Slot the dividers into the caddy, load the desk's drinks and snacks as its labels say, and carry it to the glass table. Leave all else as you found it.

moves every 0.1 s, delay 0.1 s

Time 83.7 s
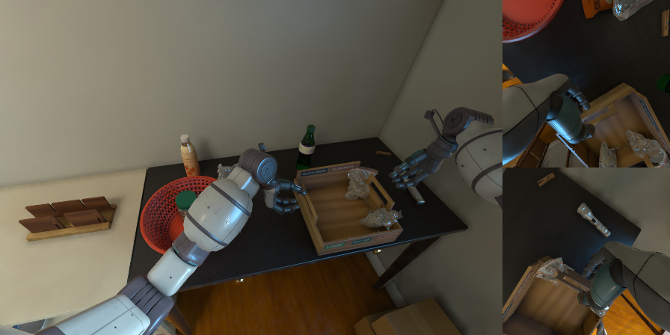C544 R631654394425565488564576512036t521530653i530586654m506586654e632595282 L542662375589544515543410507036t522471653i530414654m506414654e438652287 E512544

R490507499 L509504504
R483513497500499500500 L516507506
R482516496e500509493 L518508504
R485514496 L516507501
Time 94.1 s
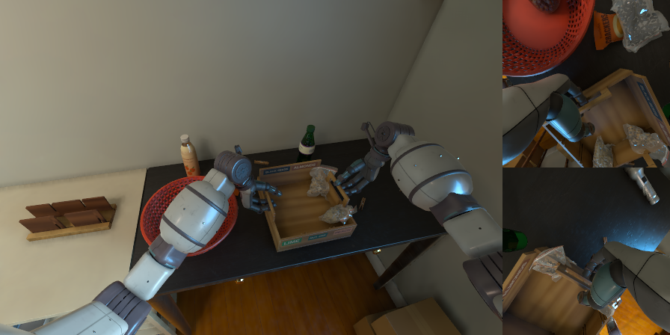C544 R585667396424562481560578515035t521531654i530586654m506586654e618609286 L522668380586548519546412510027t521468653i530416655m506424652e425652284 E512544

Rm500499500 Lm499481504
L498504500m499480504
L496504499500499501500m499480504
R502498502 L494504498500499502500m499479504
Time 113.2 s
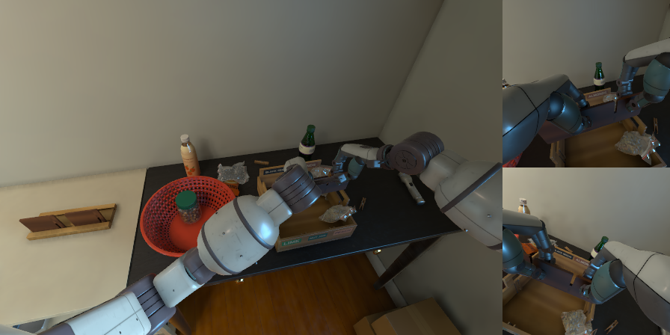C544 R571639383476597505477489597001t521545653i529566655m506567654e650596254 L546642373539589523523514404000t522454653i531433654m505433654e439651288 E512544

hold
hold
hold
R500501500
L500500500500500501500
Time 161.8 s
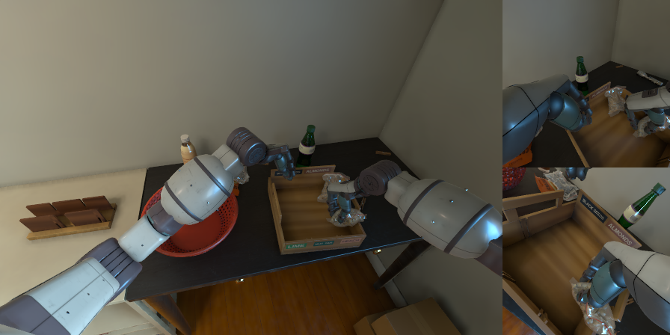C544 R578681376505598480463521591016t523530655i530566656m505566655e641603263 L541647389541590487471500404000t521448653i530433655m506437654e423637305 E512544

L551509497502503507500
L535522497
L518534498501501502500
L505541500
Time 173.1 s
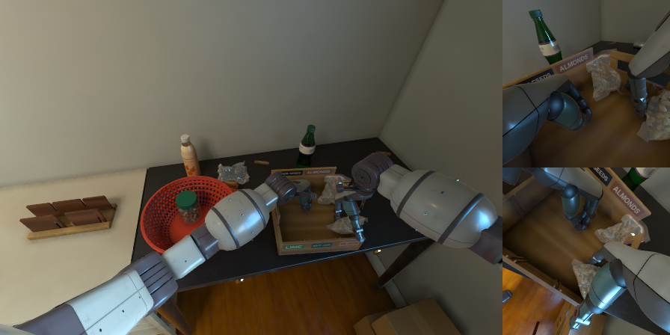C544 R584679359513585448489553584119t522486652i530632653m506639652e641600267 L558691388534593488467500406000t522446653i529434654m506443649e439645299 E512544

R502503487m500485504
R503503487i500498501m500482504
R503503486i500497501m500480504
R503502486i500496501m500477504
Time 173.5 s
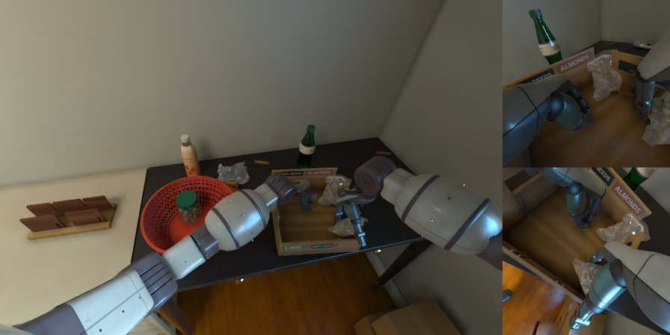C544 R584678356513585449489552585119t522486652i530634652m507641652e643600264 L558691388534593488467500406000t522447653i529434654m506444649e439645298 E512544

R503502488i500496502m499476504
R503502492497501499500i500496501m499476503
Ri499497501m498476503
Rm498476503
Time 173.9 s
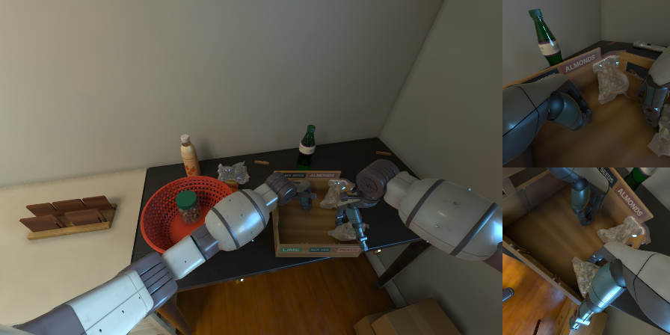C544 R584678353514585449488553584119t522486652i531630653m507636653e644600263 L558691388534593488467500406000t522447653i529434654m506444649e439645298 E512544

R503502497i499497501m498476503
Ri499498501m498476502
Rm497476502
hold
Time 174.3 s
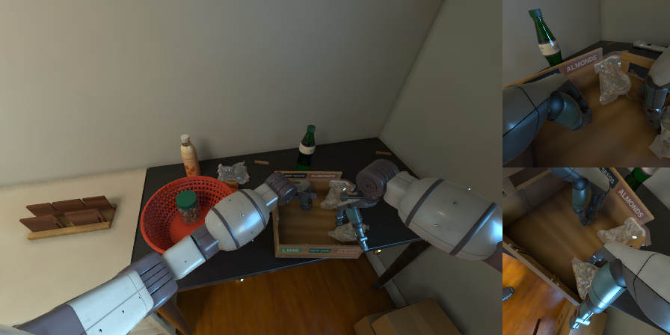C544 R584679353514585449488553584119t522486652i530629654m507632654e644600263 L558691388534593488467500406000t522447653i529434654m506444649e439645298 E512544

Ri500499500m497477501
Ri500500499
hold
Ri501504498
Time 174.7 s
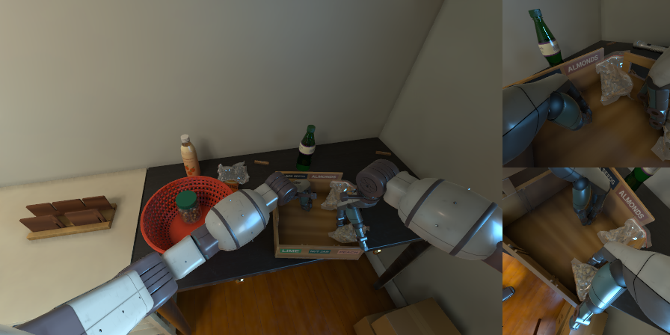C544 R584679353514584448488553584119t522486652i529625655m506628655e644600263 L558691388534593488467500406000t522447653i529434654m506444649e439645298 E512544

Ri501506498m498482501
Ri501507498
Ri500507498m498483501
hold
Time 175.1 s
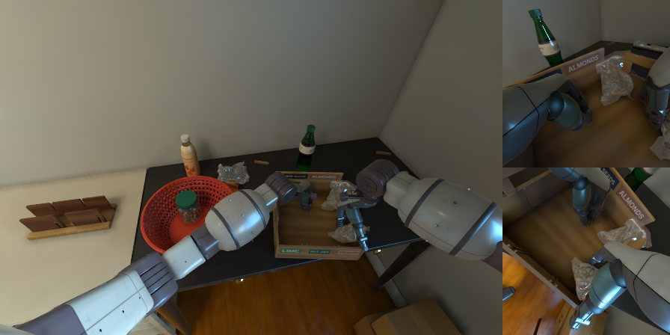C544 R584679353514584448488553584119t522486652i530630653m506628655e644600263 L558691388534593488467500406000t522447653i529434654m506444649e439645298 E512544

Ri499500500m498484501
Ri500498501
Rm498485501
hold
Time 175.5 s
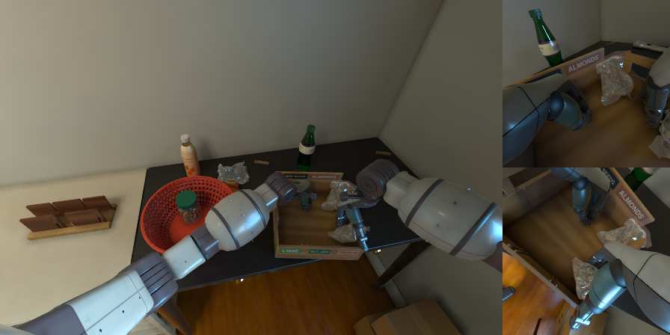C544 R584679353514584448488553584119t522486652i530630653m506628655e644600263 L558691388534593488467500406000t522447653i529434654m506444649e439645298 E512544

Rm498486501
hold
Rm498487501
hold
Rm498488501
hold
Rm498489501
hold
hold
Rm497490501
hold
hold
Rm498490501
hold
Rm498491501
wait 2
Rm498491501
hold
Rm498491501
hold
Rm498491501
hold
Rm498492501
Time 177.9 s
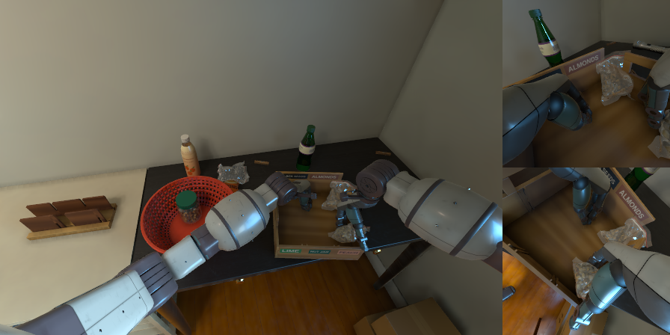C544 R584679352514584448488554584119t522486652i530630653m505630654e644600263 L558691388534593488467500406000t522447653i529434654m506444649e439645298 E512544

hold
hold
hold
hold
Rm499492501
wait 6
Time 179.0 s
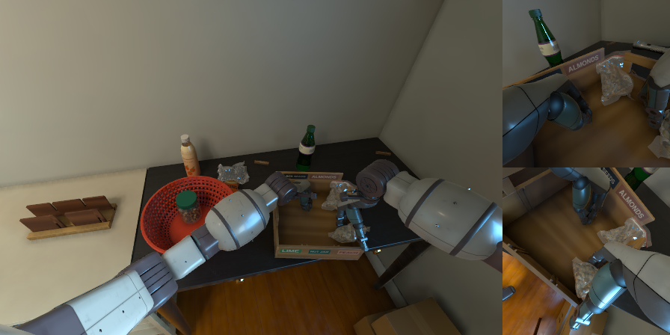C544 R584679353514584448488553584119t522486652i530630653m506630655e644600263 L558691388534593488467500406000t522447653i529434654m506444649e439645299 E512544

hold
Rm498492502
hold
hold
Rm498492501
hold
hold
hold
hold
hold
hold
hold
hold
hold
Rm498491501
hold
hold
hold
Rm498492500
hold
hold
hold
hold
Rm498492502
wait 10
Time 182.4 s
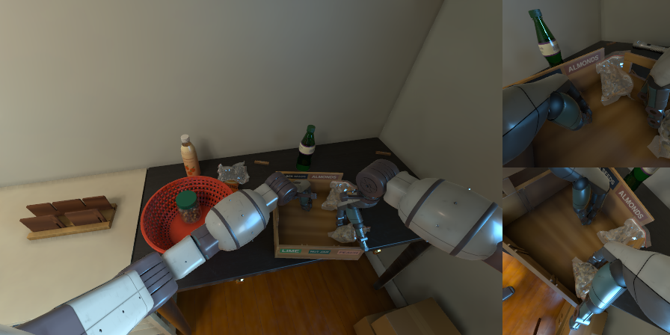C544 R584678353514584448488553584119t522486652i530630653m506630654e644600263 L558691388534593488467500406000t522447653i529434654m506444649e439645299 E512544

hold
hold
L497512501
Rm498492502 L497516501
L497520501
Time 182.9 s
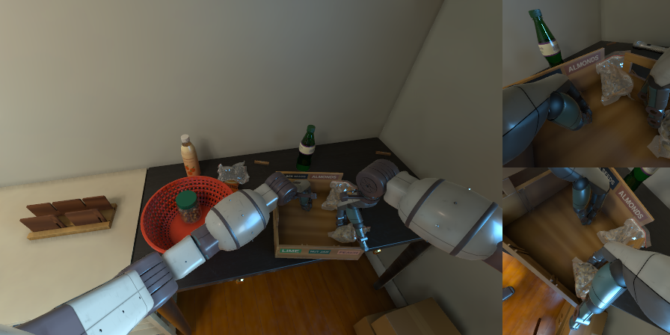C544 R584678353514584448488553584119t522486652i530630653m506631654e644600263 L558691388535593488467500406000t522447653i529434654m506444649e440645299 E512544

L497523501
R503504497 L497524501
R503504495
R503504493
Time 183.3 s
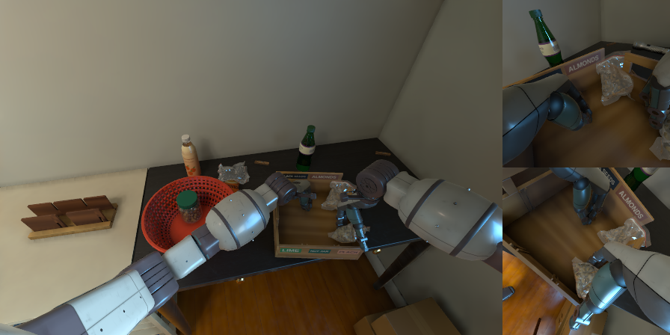C544 R584678353514585449488553584119t522486652i530630653m505633654e645600263 L559691389535593488467500406000t523447653i529434654m506444649e440645300 E512544

R503504492m499489501
R503504491m500487502
R503504491m500485502
Ri500498501m500482503
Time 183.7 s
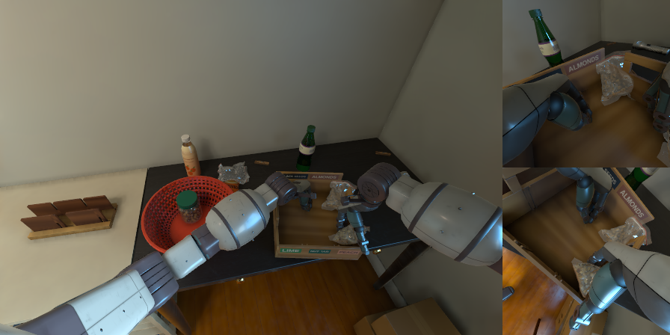C544 R584678350514585450488552585119t521486652i530631653m505637653e646600261 L559691389535593488467500406000t523447653i529434654m506444649e440645300 E512544

Ri500497501m499480503
Rm499479503
R504503497m499478503
Rm499478503
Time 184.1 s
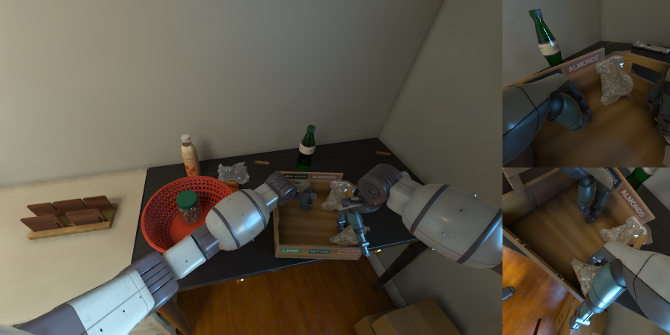C544 R584678349514585450488552585119t521486652i530629654m506635653e646600260 L559691389535593488467500406000t523447653i529434654m507444649e440645299 E512544

Rm498477503
Rm498477503
Rm497477503
hold
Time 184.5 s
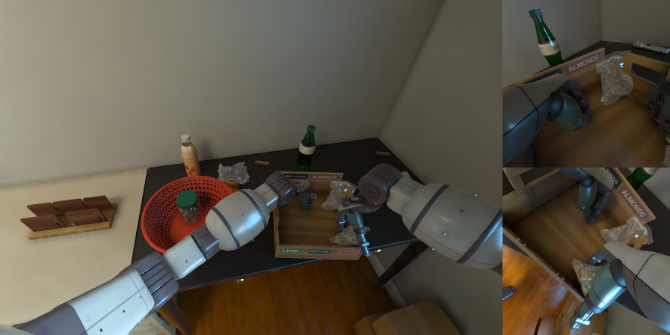C544 R584678349514585449487552584119t521486652i530628654m508631654e646600260 L559691389535593488467500406000t523447653i529434654m507444649e440645299 E512544

hold
Ri500501500
Rm496481502
hold
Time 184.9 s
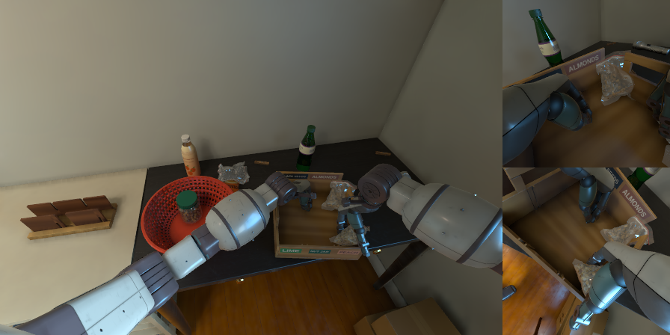C544 R584678349514585449487553584119t521486652i530630654m507629655e646600260 L559691389535593488467500406000t523447653i529434654m507444649e440645299 E512544

Rm496482502
hold
Rm496482501
Rm495482501
hold
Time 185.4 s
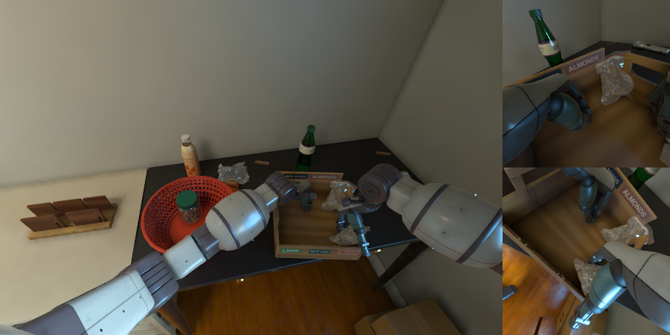C544 R584678349514585449487553584119t521486652i530630653m506629655e646600260 L559691389535593488467500406000t523447653i529434654m507445649e440645299 E512544

Rm495483501
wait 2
R506504499m496484501
R506504502e500497503
R505504507
R504502512m496485502 L498523501
R503501516m496488501 L498519500
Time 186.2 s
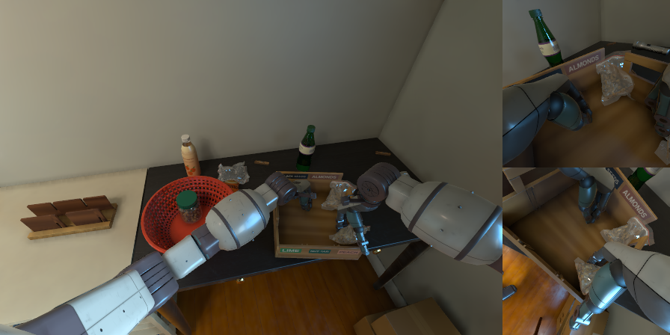C544 R584679351514584448487554583119t521486652i530629654m505624655e645599263 L559691389535593488467500406000t523447653i529434654m507444649e440645300 E512544

R503494516m497491501 L498516500
R503482511m497496500 L498512501
R502471507m497500500 L498510500
R502466504m497501500
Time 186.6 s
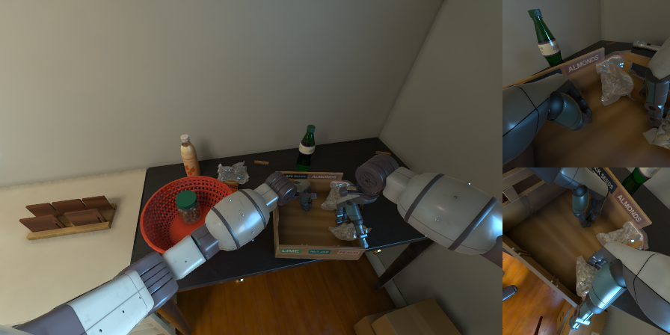C544 R583672354514584447488554583118t522486652i530629654m503621656e644597265 L558691388534593488467500406000t523447653i529434654m506445649e440645298 E512544

R500468502m499502500
R499469501m499504499e505486504
R499476501m502507499
R500488501m504507499
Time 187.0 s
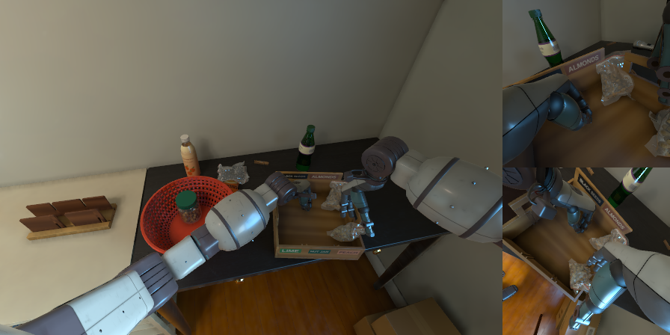C544 R583658354514584448490554584119t522486652i530629654m502625655e646592266 L558691388534593488467500406000t522447653i529433654m506444649e440645298 E512544

Rm503506499
Rm502503499
hold
hold
hold
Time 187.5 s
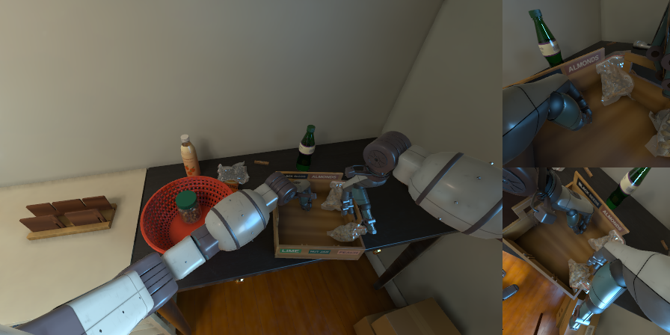C544 R583657355514584447490554583119t522486652i530629654m506630654e646592266 L558691388534593488467500406000t522447653i529433654m506444649e439645298 E512544

R500504501
R500505501
hold
R500503500
hold
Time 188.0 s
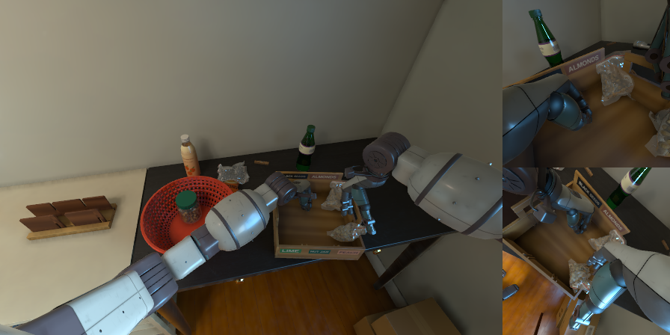C544 R583658355514584447490554583119t522486652i530629654m506630654e646592266 L558691388534593488467500406000t522447653i529433654m506444649e440645298 E512544

hold
hold
hold
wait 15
R497509509499508499500
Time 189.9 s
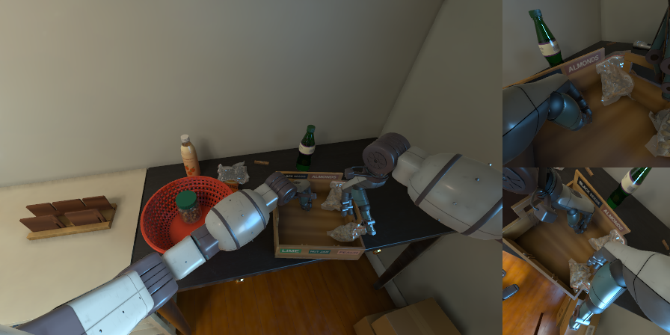C544 R583658354514584447490554583119t522486652i530629654m506630654e646592266 L558691388534593488467500406000t522447653i529433654m506444649e440645298 E512544

R495517517498515497500 Lt502474488i500517492m500500501
R494523519497516496500 Lt504467484i500522490m500502500
R495524516498512497500
R497525510499507498500 Li500522490
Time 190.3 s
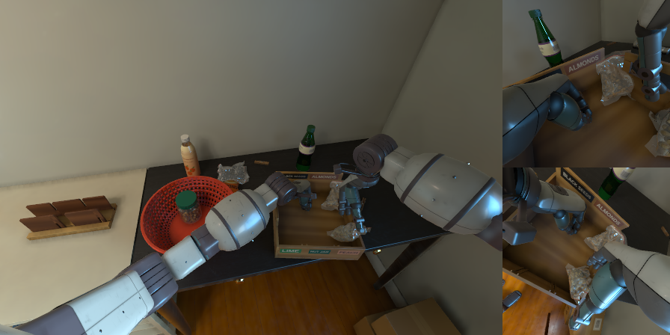C544 R581666360506581442508557582119t522486652i530629654m506630654e640597272 L558691388534593488467500406000t522446652i526433654m506445649e440645298 E512544

R500525504 L498511500
R501524502 L498514500
R501524502 L497517500
R501523500e498505498 L497520500e498502498
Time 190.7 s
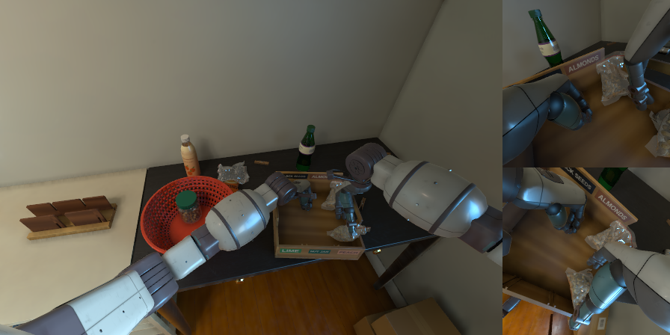C544 R581675362505581442511557581119t522486652i530629654m506630654e637601274 L558691389534593489467501406000t522445652i530433654m506445649e440645299 E512544

R501520496 L497523500
R501512492 L498524500
R501506489
R502502489
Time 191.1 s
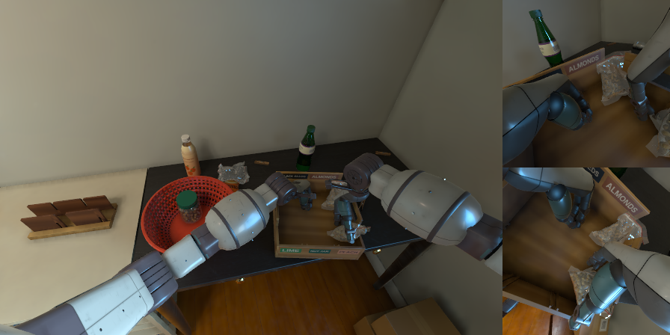C544 R581680358505581442511557581119t522486652i530629654m506631654e638602272 L559691389535593489467501406000t523445652i530433654m506445648e440645300 E512544

R502501490
R501502491m500497501
R501503491m500494502
R501503491m500492502
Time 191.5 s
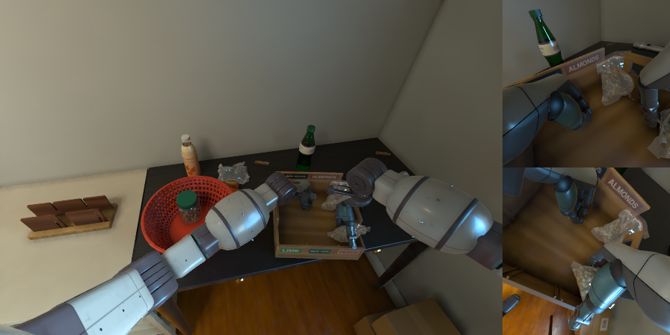C544 R581680354506583444510555583119t521486652i530629654m506637653e641602268 L559691389535593488467501406000t523445652i530433654m506445648e440645300 E512544

R501503490m499489503
R502504489m499487503
R502505489m499485504
R503506488m498483504
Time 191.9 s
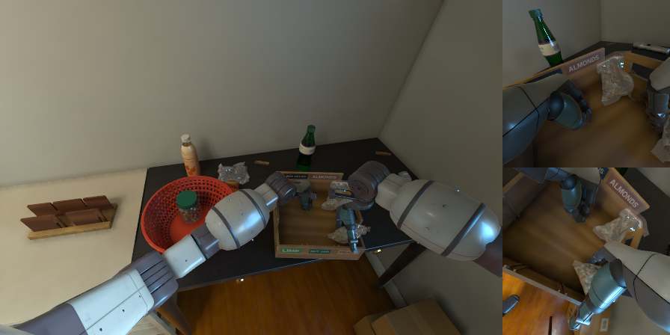C544 R580679351506584446509554584119t521486652i530630653m507640652e643602265 L559691389535593488467500406000t523445652i530433654m506445648e440645300 E512544

R503506487m498480504
R504506486i500499500m497478504
R503507485m497475504
Ri500498501m497471505
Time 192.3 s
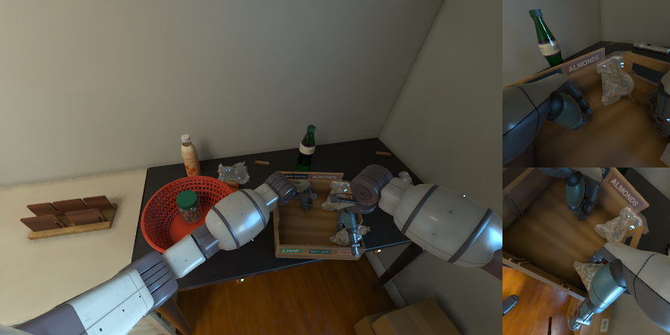C544 R580679348506585447509552585119t521486652i530632652m507644651e644601262 L559691389535593488467500406000t523445652i530433655m506446648e440645300 E512544

Ri500497501m497467505
Ri500496501m496468504
Ri499497501m496466504
Ri499498501m496465504
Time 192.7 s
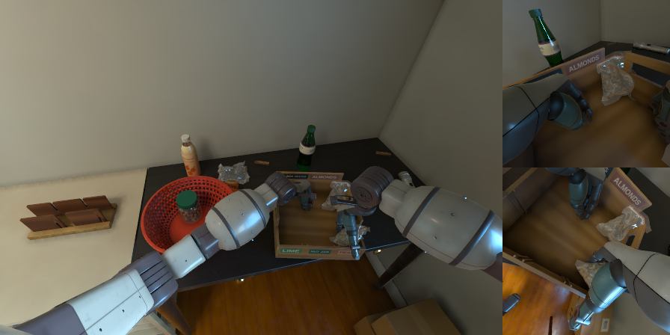C544 R580679347506584446508553584119t521486652i530630653m508639652e645601261 L559691388535593488467500406000t523445652i530433655m506446648e440645299 E512544

Rm496464503
Rm496463503
Rm496462502
Ri500498500m496461502
Rm496461502
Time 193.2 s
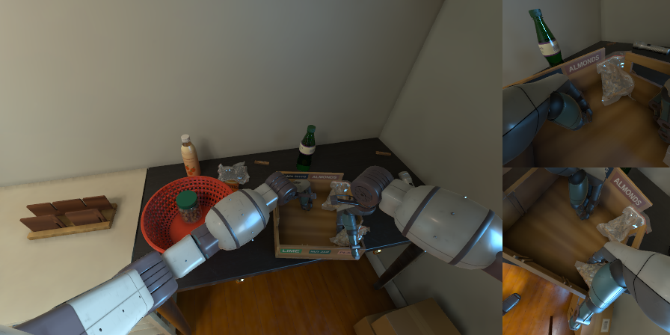C544 R580680347506584446507554584119t521486652i530629654m507635653e644601261 L559691388535593488467500406000t523445652i530433654m506446648e440645299 E512544

Rm496461502 Lt503469485
Ri500499500m497462501
Ri500496501m497462500 Lt503470485i499521490
Ri500494502m497462500 Lt503471486m500500501
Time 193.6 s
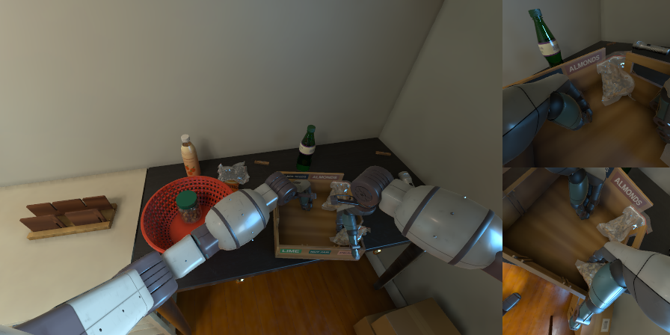C544 R580680347506584446507554584119t521486652i530627654m506629655e644602261 L559691388535593488467500406000t523445652i528433654m506446648e440645299 E512544

Ri500493502 Lt503469485
R505504494i500494502 L497524500t504468484i504524489m500501500
Ri500495502m497468500 Lt503469485i504523490m500500501
Ri500495501
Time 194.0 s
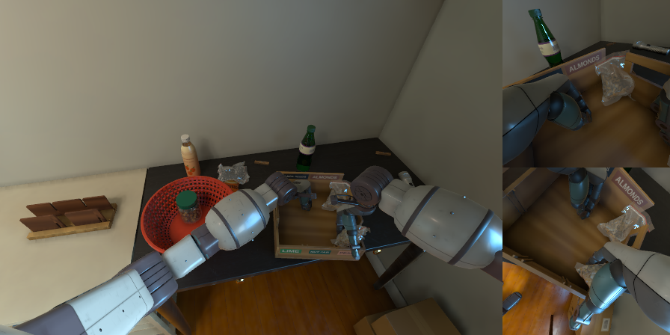C544 R580680347506583445507555584118t522486652i530623655m506627655e644602261 L559691388535593488467500406000t523445652i527432654m506446648e440645299 E512544

Ri500497500m497470500 Li502522490
Ri500499500 Lt503470486
Ri500498501m497471500
Ri500496501m497472500
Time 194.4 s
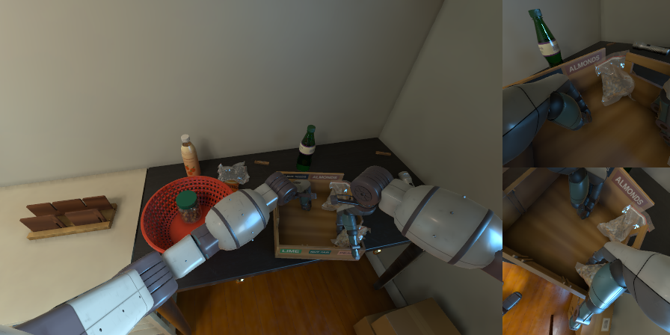C544 R580680347506583445507555583118t522486652i530623656m506627655e644602261 L559691388535593488467500406000t523445652i525432654m506446648e440645299 E512544

R505504493i500498500 Lt503471486i503521491m500499501
R505504491m496473500
R506504489m496474500 Lt503470486i504522491
R506504488 Lt503469485i504523490m500500501
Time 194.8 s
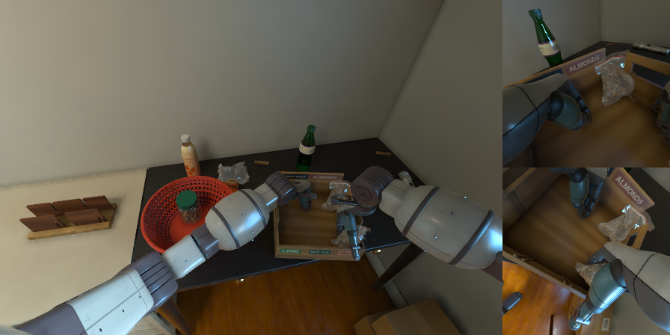C544 R580680346506583445507555584119t522486652i530623655m506628655e645601261 L559691388535593488467500406000t523445652i528432655m507446648e440645299 E512544

R507504487i500497501m496474501 Lt503471486i500521490m500499501
R506503488 Lt499481492i495514494m500495504
R506504489i500496501 Lt500476489i499520492m500496503
R506504491i499495501m496474501 L495523500500499502500t503472486i503523490m500498501
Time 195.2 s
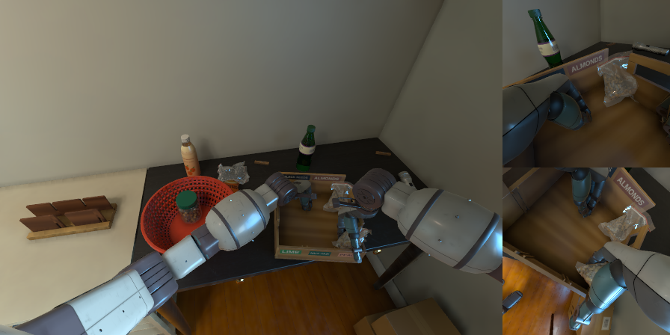C544 R580680343506583445506555583119t522486652i530623655m506629655e646601259 L559691388535593488467500406000t524444652i529431655m507448648e440645299 E512544

Ri499494501 L496523500t501474487i500522490m500497502
Rm496475501 Lt501474487
Ri500495501 Lt502471485i498525488m500499502
Ri500495501m496476501 Li493523489
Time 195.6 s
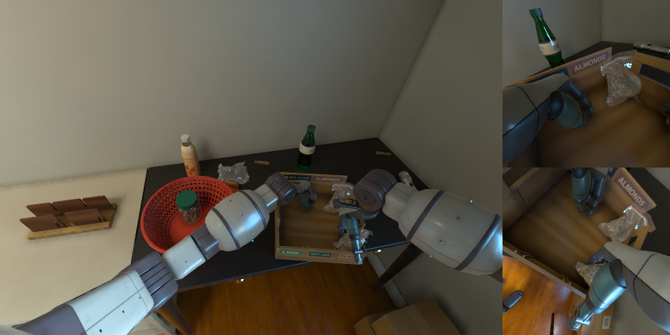C544 R580680343506583445507555583118t522486652i529621655m506628655e646601259 L559691388535593489468501405000t525442651i535432655m507448647e440645299 E512544

hold
Ri500495501m495477501
Ri500494501
Rm495478501
hold
Ri500494501
Rm495479501
hold
Ri500494502
Rm495480502
